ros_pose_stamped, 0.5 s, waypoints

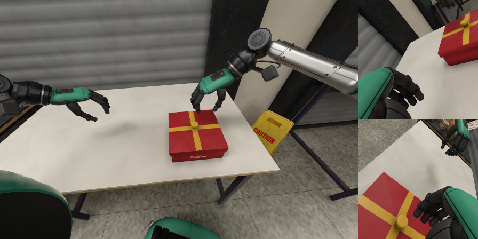R 487 21 1004, 2 4 -100, -32 95 3, 43, tips 15 18 124, 21 76 125, 4 75 125, -13 76 121, -27 78 110. L 387 406 990, 19 -17 -97, -76 60 -25, 34, tips 15 -22 125, 21 -71 125, 4 -71 125, -12 -71 122, -28 -73 109. Base. Head 15 37. Camera 145 22 1283, 68 21 -71, 26 -97 -4
right_pose: {position: {x: 0.4868, y: 0.0208, z: 1.0038}, orientation: {x: -0.164, y: 0.986, z: 0.019, w: 0.014}}
right_gripper: {position: 0.0429}
right_thumb: {thumb_x: 0.0152, thumb_y: 0.0177, thumb_z: 0.1244}
right_index: {index_x: 0.0211, index_y: 0.0761, index_z: 0.1251}
right_middle: {middle_x: 0.0036, middle_y: 0.0752, middle_z: 0.1253}
right_ring: {ring_x: -0.0125, ring_y: 0.0761, ring_z: 0.1215}
right_little: {little_x: -0.0274, little_y: 0.0782, little_z: 0.1095}
left_pose: {position: {x: 0.3868, y: 0.4064, z: 0.9905}, orientation: {x: -0.433, y: 0.892, z: -0.117, w: 0.050}}
left_gripper: {position: 0.0339}
left_thumb: {thumb_x: 0.0152, thumb_y: -0.0223, thumb_z: 0.1246}
left_index: {index_x: 0.0207, index_y: -0.0712, index_z: 0.1253}
left_middle: {middle_x: 0.0041, middle_y: -0.0713, middle_z: 0.1251}
left_ring: {ring_x: -0.0123, ring_y: -0.0712, ring_z: 0.1218}
left_little: {little_x: -0.0276, little_y: -0.0734, little_z: 0.1092}
base: {forward: 0.0000, left: 0.0000, turn_left: 0.000}
head: {pan: 0.261, tilt: 0.646}

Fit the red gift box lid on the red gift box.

right_pose: {position: {x: 0.4930, y: 0.0034, z: 1.0171}, orientation: {x: -0.165, y: 0.986, z: 0.016, w: 0.012}}
right_gripper: {position: 0.0428}
right_thumb: {thumb_x: 0.0150, thumb_y: 0.0172, thumb_z: 0.1241}
right_index: {index_x: 0.0211, index_y: 0.0763, index_z: 0.1251}
right_middle: {middle_x: 0.0036, middle_y: 0.0747, middle_z: 0.1252}
right_ring: {ring_x: -0.0125, ring_y: 0.0761, ring_z: 0.1214}
right_little: {little_x: -0.0273, little_y: 0.0782, little_z: 0.1096}
left_pose: {position: {x: 0.3864, y: 0.4066, z: 0.9905}, orientation: {x: -0.429, y: 0.894, z: -0.119, w: 0.052}}
left_gripper: {position: 0.0346}
left_thumb: {thumb_x: 0.0151, thumb_y: -0.0219, thumb_z: 0.1248}
left_index: {index_x: 0.0208, index_y: -0.0716, index_z: 0.1255}
left_middle: {middle_x: 0.0044, middle_y: -0.0714, middle_z: 0.1251}
left_ring: {ring_x: -0.0124, ring_y: -0.0714, ring_z: 0.1211}
left_little: {little_x: -0.0275, little_y: -0.0734, little_z: 0.1092}
base: {forward: 0.0001, left: -0.0004, turn_left: 0.000}
